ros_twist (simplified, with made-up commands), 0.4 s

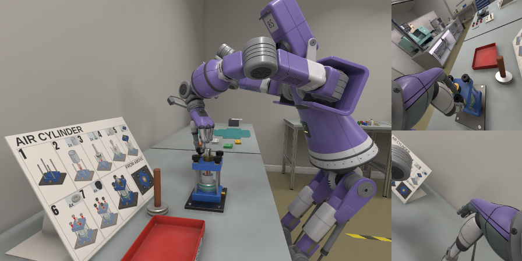R 496 -80 339, 0 0 -100, 100 0 0, 96, tips 15 -12 123, 21 106 124, 4 106 125, -13 107 122. L 508 245 166, 0 0 -100, 48 -88 0, 9, tips 16 -31 124, 16 -65 125, 7 -44 63, -10 -43 56. Base. Camera 505 1025 350, 2 -99 -16, -100 -2 0

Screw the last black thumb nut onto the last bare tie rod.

right_twist: {linear: {x: 0.000, y: 0.000, z: 0.000}, angular: {x: 0.00, y: 0.00, z: 0.00}}
right_gripper: {position: 0.096}
right_thumb: {thumb_x: 0.000, thumb_y: 0.000, thumb_z: 0.000}
right_index: {index_x: 0.000, index_y: 0.000, index_z: 0.000}
right_middle: {middle_x: 0.000, middle_y: 0.000, middle_z: 0.000}
right_ring: {ring_x: 0.000, ring_y: 0.000, ring_z: 0.000}
left_twist: {linear: {x: 0.001, y: 0.000, z: -0.010}, angular: {x: 0.00, y: 0.00, z: 0.00}}
left_gripper: {position: 0.000}
left_thumb: {thumb_x: 0.000, thumb_y: 0.000, thumb_z: 0.000}
left_index: {index_x: 0.000, index_y: 0.000, index_z: 0.000}
left_middle: {middle_x: 0.000, middle_y: 0.000, middle_z: 0.000}
left_ring: {ring_x: 0.000, ring_y: 0.000, ring_z: 0.000}
cmd_vel: {linear: {x: 0.000, y: 0.000}, angular: {z: 0.000}}
